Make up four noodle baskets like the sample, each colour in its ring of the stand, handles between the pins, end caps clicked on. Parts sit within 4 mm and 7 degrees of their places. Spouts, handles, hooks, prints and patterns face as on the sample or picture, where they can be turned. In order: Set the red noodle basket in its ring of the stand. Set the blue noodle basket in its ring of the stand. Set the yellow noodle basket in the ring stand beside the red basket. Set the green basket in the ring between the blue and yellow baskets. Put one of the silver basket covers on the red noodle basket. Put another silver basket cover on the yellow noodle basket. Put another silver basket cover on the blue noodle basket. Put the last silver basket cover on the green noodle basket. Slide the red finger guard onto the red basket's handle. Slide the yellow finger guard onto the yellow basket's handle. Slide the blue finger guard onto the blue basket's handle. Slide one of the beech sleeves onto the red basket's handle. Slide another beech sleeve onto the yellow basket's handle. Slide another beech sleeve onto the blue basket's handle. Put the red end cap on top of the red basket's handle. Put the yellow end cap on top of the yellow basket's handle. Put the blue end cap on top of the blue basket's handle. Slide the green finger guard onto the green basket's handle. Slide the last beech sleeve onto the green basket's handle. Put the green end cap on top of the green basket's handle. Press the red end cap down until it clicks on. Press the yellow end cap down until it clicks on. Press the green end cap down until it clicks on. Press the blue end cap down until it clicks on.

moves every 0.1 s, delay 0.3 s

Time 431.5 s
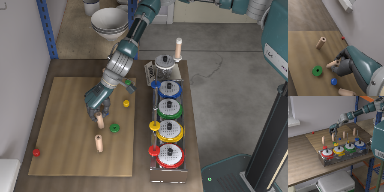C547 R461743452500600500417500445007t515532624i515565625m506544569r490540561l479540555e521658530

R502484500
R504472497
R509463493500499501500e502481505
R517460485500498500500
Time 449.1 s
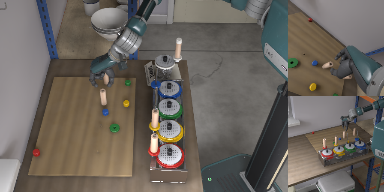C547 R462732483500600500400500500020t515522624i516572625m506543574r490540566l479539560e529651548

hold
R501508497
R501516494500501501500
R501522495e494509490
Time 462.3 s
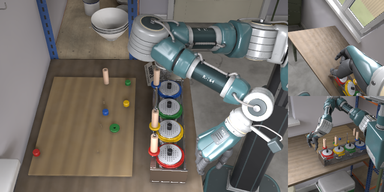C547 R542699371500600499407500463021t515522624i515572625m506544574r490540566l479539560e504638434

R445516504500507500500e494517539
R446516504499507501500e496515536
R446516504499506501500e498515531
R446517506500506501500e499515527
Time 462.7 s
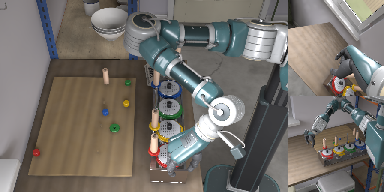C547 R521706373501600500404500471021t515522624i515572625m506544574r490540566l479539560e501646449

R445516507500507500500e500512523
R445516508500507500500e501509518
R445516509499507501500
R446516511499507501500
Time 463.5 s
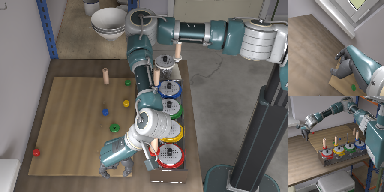C547 R476720379500600500401500489021t515522624i515572625m506544574r490540566l479539560e501654464

R449516521499507501500
R450516523500507501500
R451517525500507500500
R452517527500507500500
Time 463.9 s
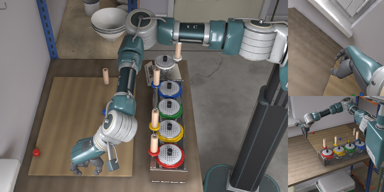C547 R457726385500600500400500498021t515522624i515572625m506544574r490540566l479539560e501655465

R453516530500507501500
R456516533500507501500
R458516536500507501500
R459516538499507500500
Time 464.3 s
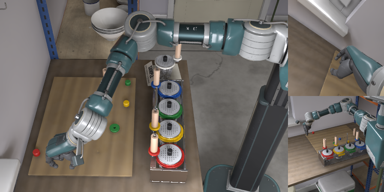C547 R434734398501600500400500509021t515522624i515572625m506544574r490540566l479539560e500656463

R461515539499506500500
R467514538500506501500
R473511534500505501500
R483507524500503501500
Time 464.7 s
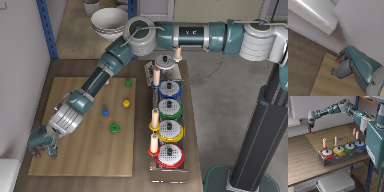C547 R419740411501600500401501517021t515522624i515572625m506544574r490540566l479539560e500657460

R491503515500502501500
R499500507
hold
R503498501
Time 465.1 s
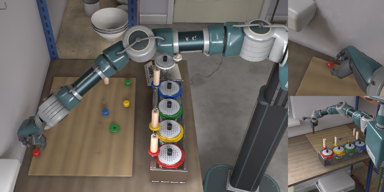C547 R408744422500600500402500522021t515522624i515572625m506544574r490540566l479539560e500661455

hold
hold
hold
hold
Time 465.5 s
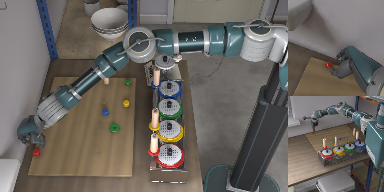C547 R407744424500600500403500523021t515522624i515572625m506544574r490540566l479539560e500662454

hold
R505498502
hold
hold
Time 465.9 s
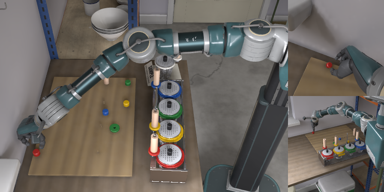C547 R407744423500600500403500523021t515522624i515572625m506544574r490540566l479539560e500662454

hold
R503505499
R503511496501501500500
R503516496
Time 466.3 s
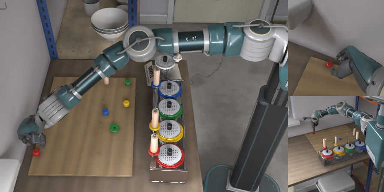C547 R408744424500600500403500523021t515522624i515572625m506544574r490540566l479539560e500661455

R503516498
R504513501
R504507501
R504502501
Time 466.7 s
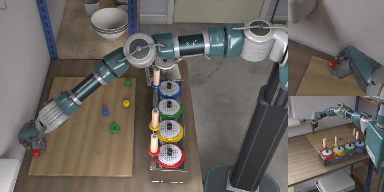C547 R408750422500600501403500524021t515522624i515572625m506544574r490540566l479539560e501665450

hold
hold
hold
R503498501
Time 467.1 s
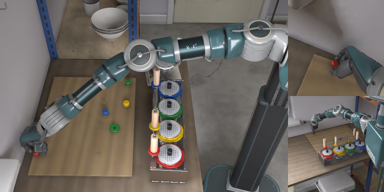C547 R408753422500600501403499524021t515522624i515572625m506544574r490540566l479539560e501667449

hold
hold
hold
Rt500505500i500495500
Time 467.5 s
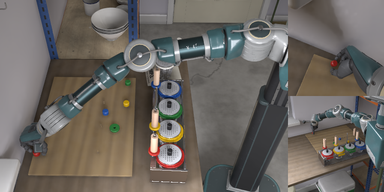C547 R408753422500600501403499524021t515522624i515572625m506544574r490540566l479539560e501667448

Rt500510500i501489500
Rt500511500i501488500
Rt500501500i500498500
Rt501505498i501494498m500500499r500500499l500500499
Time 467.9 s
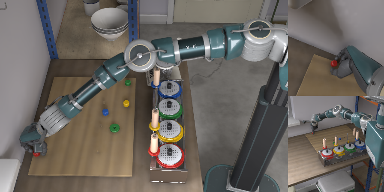C547 R408753422500600501403499524014t515527624i515567625m506544574r490540566l479539560e501667448

Rt501512496i502488495m500500497r500500497l501500497
Rt501516495i502485495
Rm500500497r500500497l501500497
R504491501t502516496m500500497r500500497
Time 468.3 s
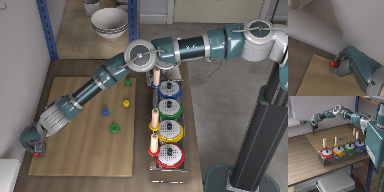C547 R408753422500600501403499524009t515530624i516563625m506544573r490540564l479539559e501667448

R505479500m500500497r500500497l500500498
R511466500500496500500m500500497r500500497l500500498
R522457499500490500500t502510497i501490497m500500497r500500497l500500498
R534456498499483500500t502506498i501494498m500500497l500501498
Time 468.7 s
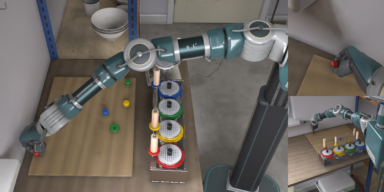C547 R408750422500600501403499524008t514531624i515563625m507544569r490540561l479539555e500665451

R546464496499477500500t502508498i501492498m500500497r500501498l500501498
R555473494500473500500t502510497i502490497m500500497
R559477493500470500500t501512497i502488497m500501498r499501499l500501499e520504556
R559479493500470500500t501514496i502487496r499501499l500501499
